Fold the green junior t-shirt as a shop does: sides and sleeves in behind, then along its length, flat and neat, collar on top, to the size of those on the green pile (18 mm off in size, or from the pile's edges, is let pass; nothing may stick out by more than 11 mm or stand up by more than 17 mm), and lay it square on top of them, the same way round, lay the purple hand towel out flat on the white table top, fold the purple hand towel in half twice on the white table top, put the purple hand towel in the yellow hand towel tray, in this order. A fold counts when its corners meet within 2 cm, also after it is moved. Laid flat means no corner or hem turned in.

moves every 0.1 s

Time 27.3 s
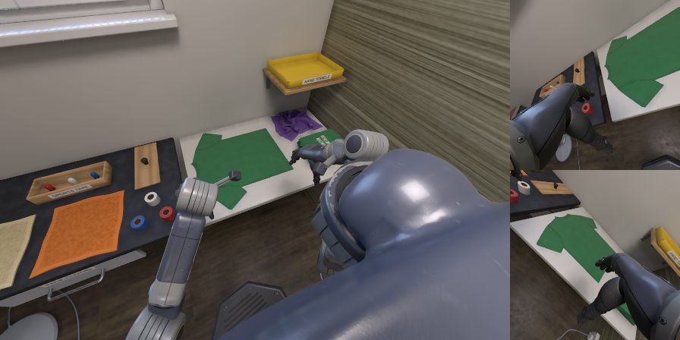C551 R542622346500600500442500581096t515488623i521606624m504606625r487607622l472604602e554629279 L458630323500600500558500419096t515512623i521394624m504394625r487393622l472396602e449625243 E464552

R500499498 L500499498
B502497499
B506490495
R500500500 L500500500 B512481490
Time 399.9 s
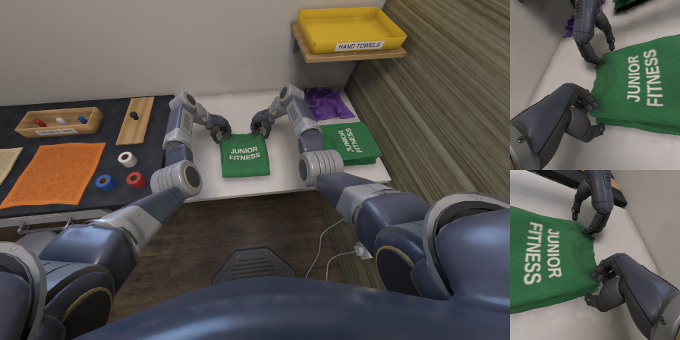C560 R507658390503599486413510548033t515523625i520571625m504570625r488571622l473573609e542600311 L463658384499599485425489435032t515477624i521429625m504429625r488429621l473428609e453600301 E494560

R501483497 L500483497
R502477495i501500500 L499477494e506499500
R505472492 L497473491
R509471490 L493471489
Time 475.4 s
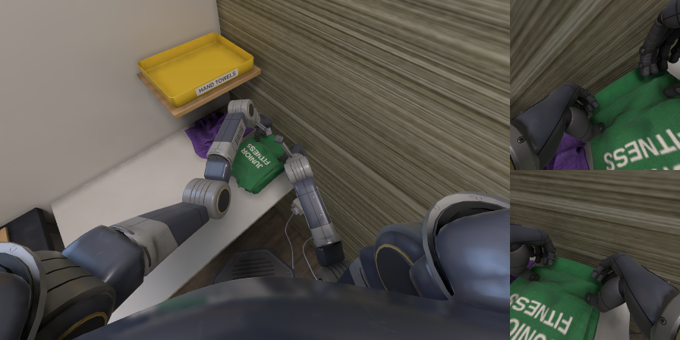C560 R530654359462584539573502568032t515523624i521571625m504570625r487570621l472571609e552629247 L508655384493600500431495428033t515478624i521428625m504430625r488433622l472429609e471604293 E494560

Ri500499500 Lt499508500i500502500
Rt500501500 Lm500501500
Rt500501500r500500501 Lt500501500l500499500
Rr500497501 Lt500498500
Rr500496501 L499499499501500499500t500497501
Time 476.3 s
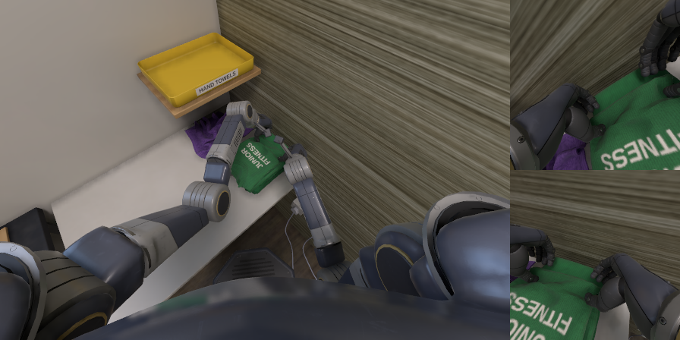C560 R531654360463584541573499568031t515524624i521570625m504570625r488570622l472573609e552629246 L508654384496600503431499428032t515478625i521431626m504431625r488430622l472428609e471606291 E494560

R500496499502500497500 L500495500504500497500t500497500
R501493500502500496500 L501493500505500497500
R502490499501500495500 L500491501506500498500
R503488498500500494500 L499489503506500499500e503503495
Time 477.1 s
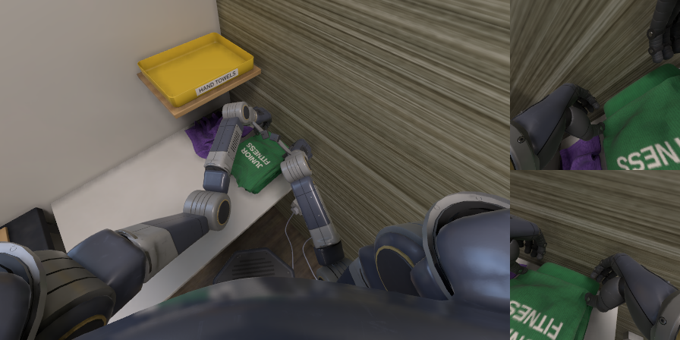C560 R534647358477589540573488568031t515524624i521570625m504570625r488570622l472573609e552629248 L507647389497598520430512430030t515476625i521431626m504431625r488430622l472428609e471609287 E494560

R506499493497501495500 L494499509504500503500
R507501493497501496500 L494501508503500502500
R507502493498502497500 L494502508503501502500
R506504493498502497500 L494503508503501502500
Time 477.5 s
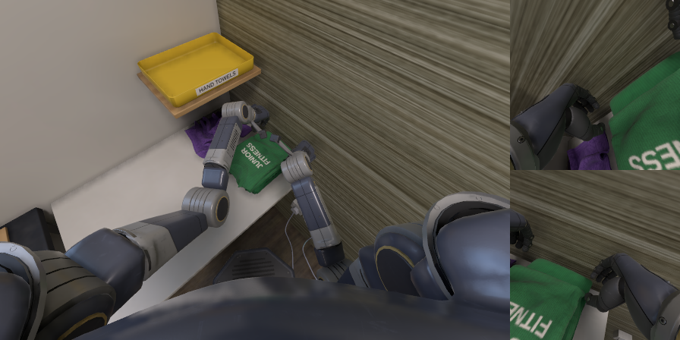C560 R538647355483591537573486567031t515524624i521570625m504570625r488570622l472573609e553629247 L504648393494597525429513431030t515476625i521431626m504431625r488430622l472428609e470608289 E494560

R505504494498502498500 L495503507
R505504494498501498500 L496503505502500501500
R504504495499501498500 L496503504
R502503496499501499500 L497502503501501501500
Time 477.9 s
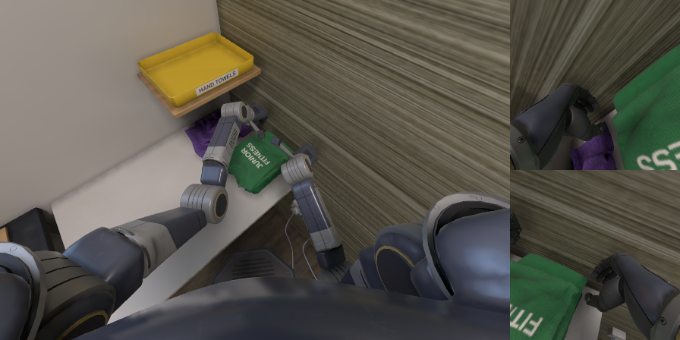C560 R540649353487593535574486565031t515524624i521570625m504570625r488570622l472573609e553629246 L502650396492596528428514432030t515476625i521431626m504431625r488430622l472428609e469607291 E494560

R501502497 L498501502
hold
R500500499
hold
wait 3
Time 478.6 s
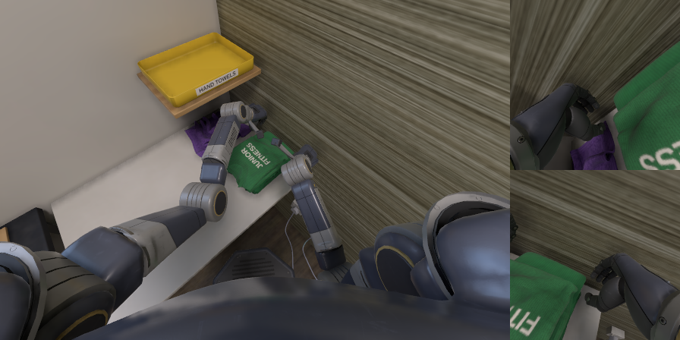C560 R541650353487593534574486565031t515524624i521570625m504570625r488570622l472573609e553629246 L502650397492596528428514432030t515476625i521431626m504431625r488430622l472428609e469606291 E494560

R499499499 L499499498
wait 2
R499499499
hold
Rl500499500 L499499499
R500503498 L499502499
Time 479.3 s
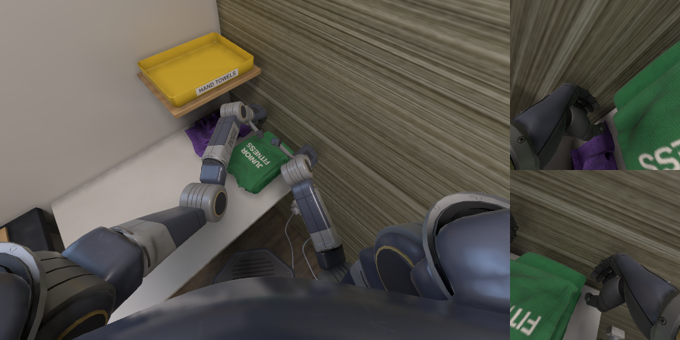C560 R540650353487593534574486565031t515524624i521570625m504570625r488570622l472573609e553629246 L502650397492596528428514432030t515476625i521431626m504431625r488430622l472428609e469606291 E494560

R500506498 L499506499
R501509498 L500509499
R501511498 L500511498
R501513499 L501512498
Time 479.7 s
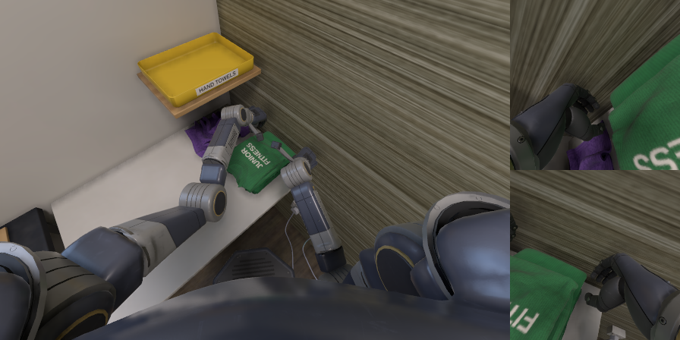C560 R541654352487593534574486565031t515524624i521570625m504570625r488570622l472572609e553629244 L502654397492596528428514432030t515476625i521431626m504431625r488430622l472428609e468607291 E494560

R501513499 L501514498
R500513499 L501513499
R500512499 L501511498
R500510500 L501509497
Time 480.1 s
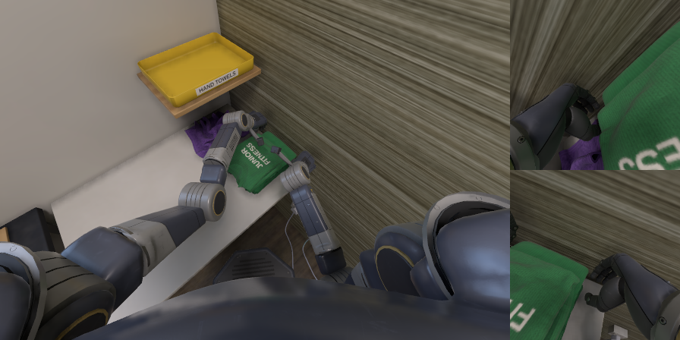C560 R541660352487593534574486565031t515524624i521570625m504570625r488570622l472572609e553629243 L502660397492596528428514432030t515476625i521431626m504431625r488430622l472428609e468606292 E494560

R499508500 L501508497
R499504500 L501505498
hold
hold
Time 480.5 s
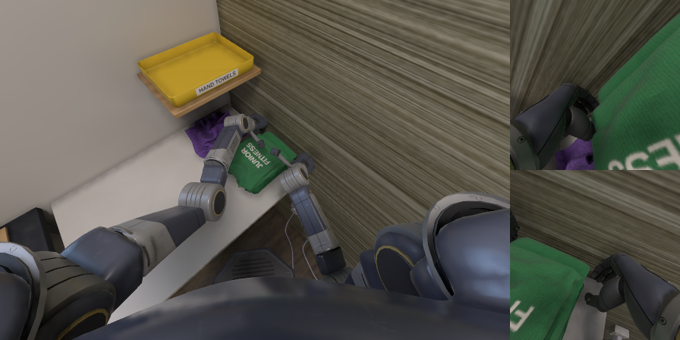C560 R541663353487593534574486565031t515524624i521570625m504570625r488570622l472572609e553629243 L503663396492596528428514432030t515476625i521431626m504431625r488430622l472428609e468606292 E494560

hold
R499500499 L500499498
R498500500 L501499497
R498500501 L502500496
R498500501 L502500496
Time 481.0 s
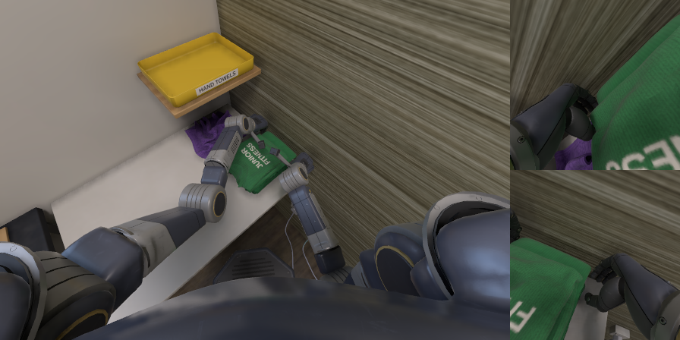C560 R541663353487593534574486565031t515524624i521570625m504570625r488570622l472572609e553629243 L504663395492596528428514432030t515476625i521431626m504431625r488430622l472428609e468607291 E494560

R497501501 L502499496
R497501501 L502499495
R498501501i500499500 L502500495
R497501501 L502500495t502500500
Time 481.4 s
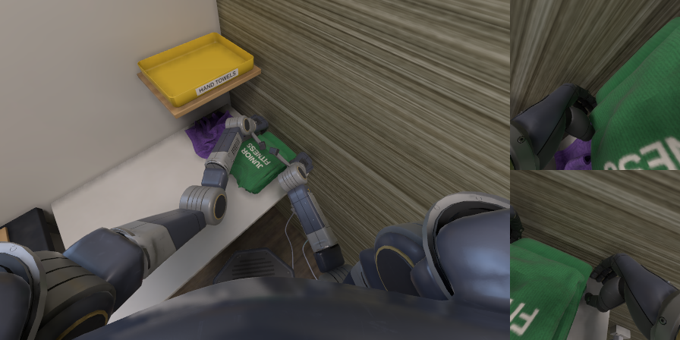C560 R540663354487593534575486565031t515524624i521569625m504570625r488570622l472572609e553629244 L504663395492596528428514432030t513476625i520431626m504431625r488430622l472428609e469608290 E494560

L502500496
Lt503500499
Lt504499499
hold
Lt504500500i501500499
hold
Ri501499500
R497499499 L500500497t502498500i500501500r500506500l500506500
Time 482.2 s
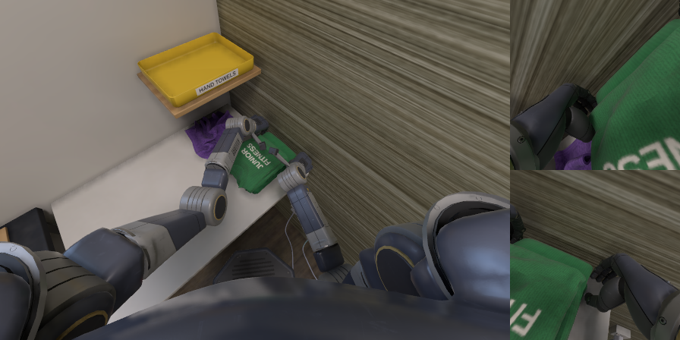C560 R540664354487593534575486565031t515524624i521569625m504570625r488570622l472572609e553629244 L504663394492596528428514432029t515475624i521431624m504431625r488430622l472428609e469608290 E494560

R496499498 L499500496t501492499i500504500m500502500
R495499498 L498500495t502486497i500507499m500504499
R494499497 L497500495t502487497i500507499
R494499497 L496500495t501494499m500503499r500502500l500502500
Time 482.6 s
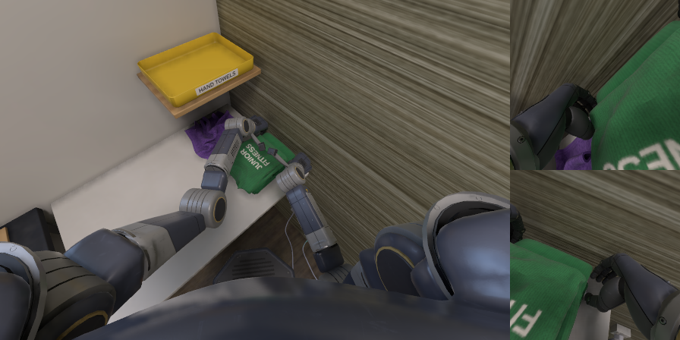C560 R538664353487593534575486565031t515524624i521569625m504570625r488570622l472572609e553629244 L504663393492596528428514432014t516464622i521436624m504434624r488436622l472434609e468609288 E494560

R494499497 L495500495t500501501i500502500r500503500l500503500
R494499497 L495500495t500505502m500501501
R494499496 L495500495t500505502i500500501r500502500l500502500
R494499496 L495500495r500502500l500502500
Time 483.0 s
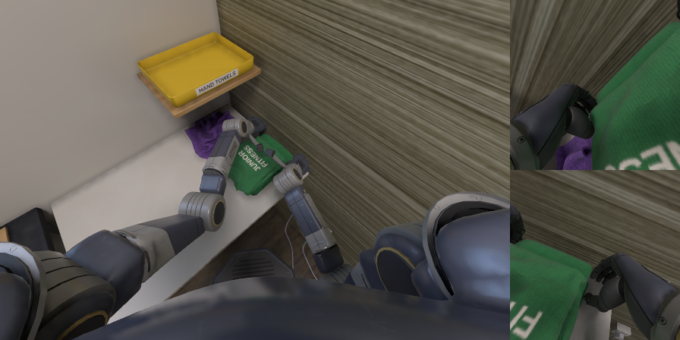C560 R537664352487593534575486565031t515524624i521569625m504570625r488570622l472572609e553629244 L502663392492596528428514432015t515466623i521437625m504435625r488439622l472437609e467611287 E494560

R494499497 L495500495t500503501m500501500r500502500l500502500
R494499497 L495500495r500502500l500502500
R494499497 L496500496m500501500r500502500
R495499497 L496500496
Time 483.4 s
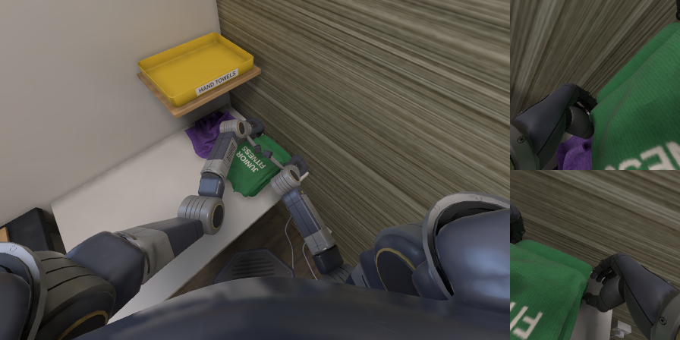C560 R534664351487593534575486565031t515524624i521569625m504570625r488570622l472572609e554629244 L500663391492596528428514432016t515468623i520437625m504436625r488441622l472439609e467613285 E494560

R496499497 L497500496
R496499498 L497500497l500501500
L498500497t500502501
R498499499
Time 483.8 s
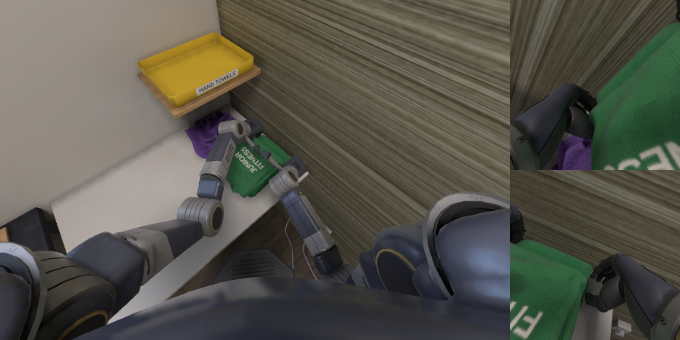C560 R533664350487593534575486565031t515524624i521569625m504570625r488570622l472572609e554629244 L499663390492596528428514432016t515468624i520437625m504436625r488442622l472440609e466613284 E494560

hold
Lm500501500r500501500
Li501501500
R500499499i501501500l500501500 L498499500r500499500
R502497497 L496498502501500499500t501504500i500498500m500497500r500494500l500495501
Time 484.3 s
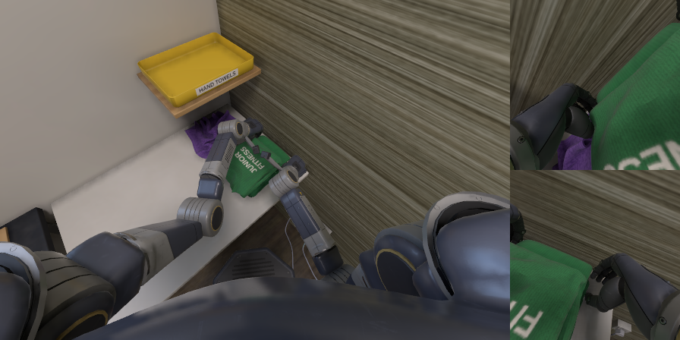C560 R533663350487593534574486565031t515524624i522569625m504570625r488570622l472572609e554629244 L498663390492596528428514432017t515469624i521437625m504437625r488442622l472440609e466613284 E494560

R503496496i500501500 L495496504t501506500i500495500m500494500r500490500l500490501
R503495495 L495494504501500499500t500506500i500493500m500493500r500490500l501490500
R502492496 L497491503502500499500i500495500r500492500l501492499
R501489498499500501500 L498490501502500498500r500496500
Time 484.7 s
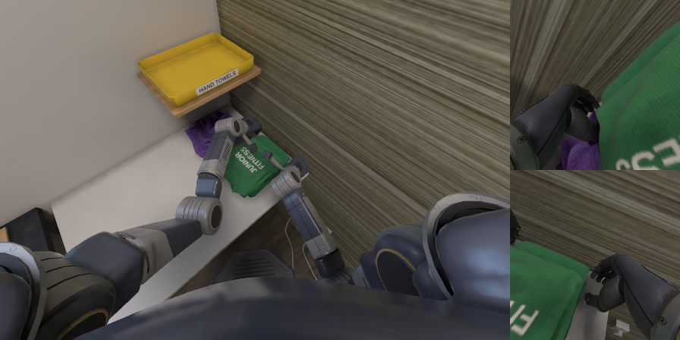C560 R534661349487593534574487565031t515524624i521570625m504570625r488570622l472573609e554629242 L497660392494595530428516433030t515475624i521430625m504430625r488430622l473429609e465613285 E494560

R500487499498500502500 L498489500502500498500t500501500l500498500
R499484500497499502500 L498488500502500498500
R499483501496499502500 L499487500
R499485501495499503500 L499488499501500499500
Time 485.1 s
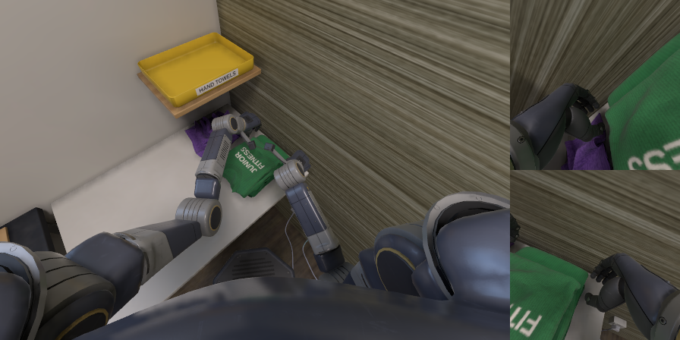C560 R534654349483594529574493567031t515524624i521570625m504570625r488570622l472573609e553629245 L496655392496595532428520433031t515476624i521430625m504430625r488430622l473428609e465614284 E494560

R498487503495499504500 L500489499501500499500
R496489505494498504500 L500491498501500499500
R493490507492497503500 L500491498500500498500
R491492509491497503500 L500492498
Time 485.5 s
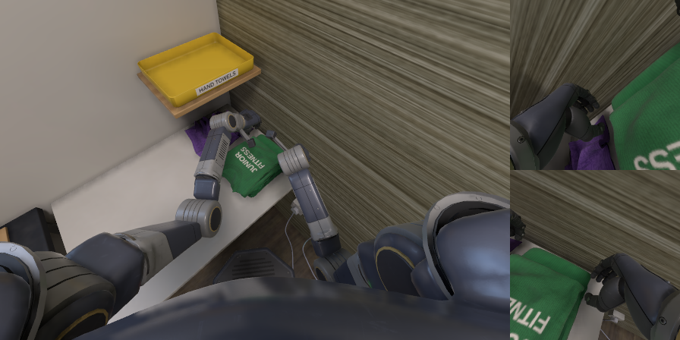C560 R531649352477596518572504569031t515524624i521570625m504570625r488570622l472573609e552630254 L497651392498595532429522433031t515476624i521430625m504430625r488430622l473428609e465614284 E494560

R491495510492497503500 L500492499500500499500
R492498509493498502500 L501494498500500499500
R493500507495498501500 L501494497500500498500
R493502506496498500500 L501494497
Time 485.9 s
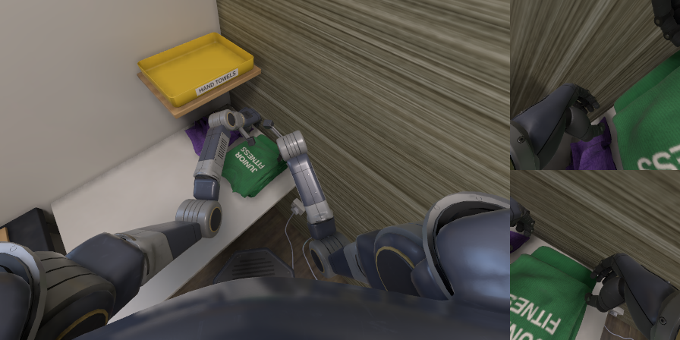C560 R528649355474596508569513571031t515524624i521570625m504570625r488570622l472573609e550629264 L497649391500595532429523433031t515476624i521430625m504430625r488430622l473428609e465614283 E494560

R494504505496499500500 L501494497500501499500
R495504504497499500500 L501495498500501499500
R497503503498499500500 L500496498
hold
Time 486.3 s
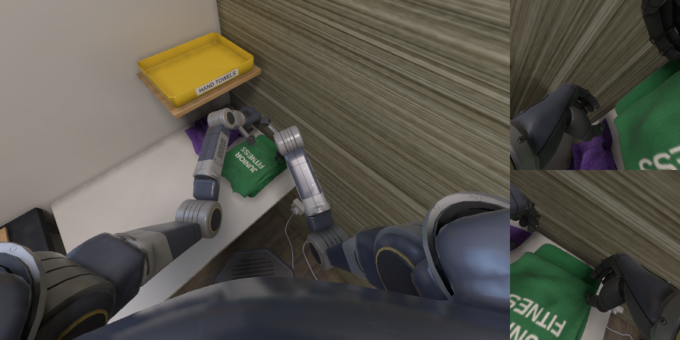C560 R526651357474597503568516571031t515524624i521570625m504570625r488570622l472573609e549628268 L498647391502595532429524434031t515476624i521430625m504430625r488430622l473428609e465614283 E494560

hold
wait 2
R499502499
R499504499501500499500
R499505499
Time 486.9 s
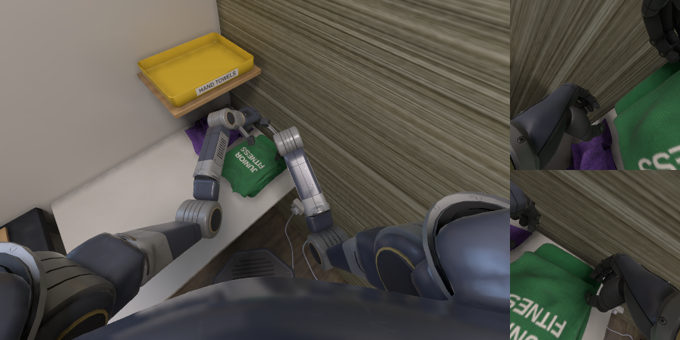C560 R526652357475597504568515572031t515524624i521570625m504570625r488570622l472573609e549628268 L498647391501595532429524434031t515476624i521430625m504430625r488430622l473428609e465614283 E494560

R499506499
R500507499
R500506500
R500505500501500499500
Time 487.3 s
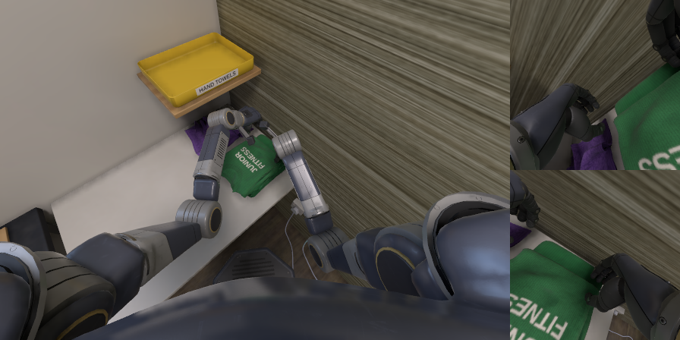C560 R526655357475597504568515572031t515524624i521570625m504570625r488570622l472573609e549628267 L498647391501595532429524434031t515476624i521430625m504430625r488430622l473428609e465614283 E494560

R500504499
R499503498
hold
hold
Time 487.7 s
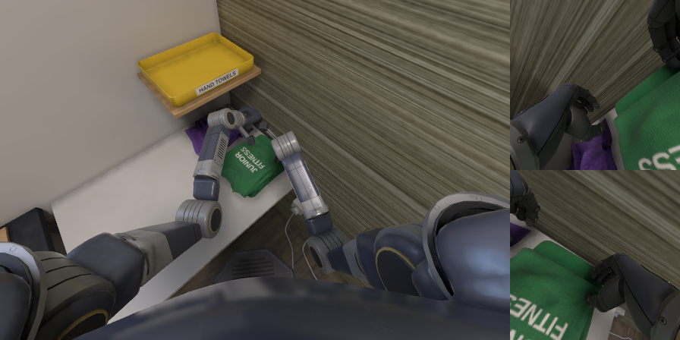C560 R526656357476597505568513572031t515523624i521570625m504569625r488570622l472573609e549628266 L498647391501595532429524434031t515476624i521430625m504430625r488430622l473428609e465614283 E494560

Rm500501500
hold
Rm500501501
Rm500501501r499501500
Rt500500501
hold
hold
hold
Rm500502501
hold
Rt500500499
Rm500502500
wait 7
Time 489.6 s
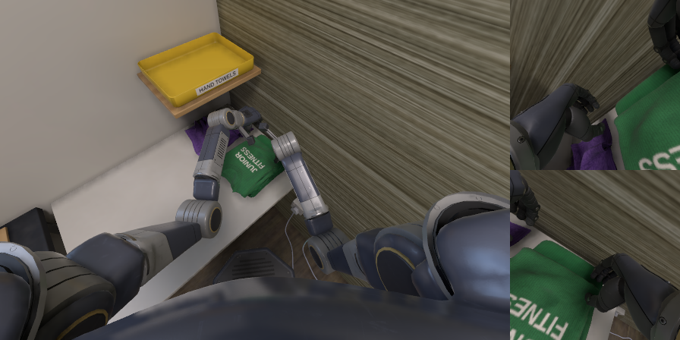C560 R526656357476597505568514572031t515524624i521570625m504570625r487571622l472573609e549628266 L498647391501595532429524434031t515476624i521430625m504430625r488430622l473428609e465614283 E494560

R499500499498500501500t500501501i500498500m500499501r500497500l500497500
R499500498497500503500t500504500i500495500m500496500r500495500l500495500
R499501497497500503500t500504500l500495500
R498501497497500503500t500505500i500495500m500495500r500495500l500495500
